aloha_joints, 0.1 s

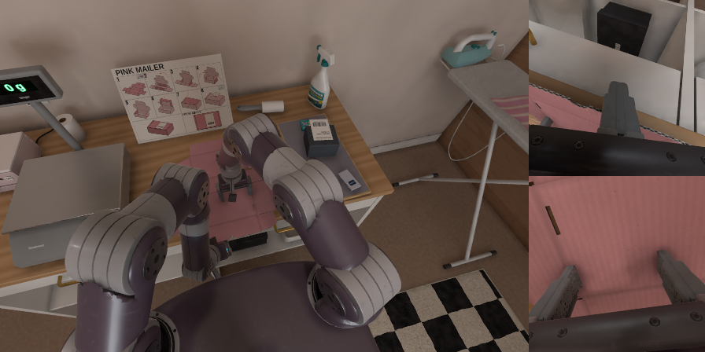R joints -18 64 20 69 -1 27 19, 514 -46 835, 0 0 -100, 0 100 0, 94. L joints -29 47 59 97 0 -55 28, 342 41 810, 46 -25 -85, 6 96 -25, 0. Torso joints 811. Base. Camera 36 -20 1678, 52 -15 -84, -27 -96 0
[-0.505, 0.825, 1.029, 1.686, 0.006, -0.965, 0.497, 0.00, -0.319, 1.114, 0.346, 1.200, -0.017, 0.470, 0.333, 1.00, 0.811, 0.000, 0.000, 0.000]

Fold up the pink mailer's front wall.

[-0.499, 0.745, 1.016, 1.753, 0.004, -0.934, 0.498, 0.00, -0.329, 1.150, 0.338, 1.170, -0.066, 0.486, 0.386, 1.00, 0.811, 0.000, 0.000, 0.000]
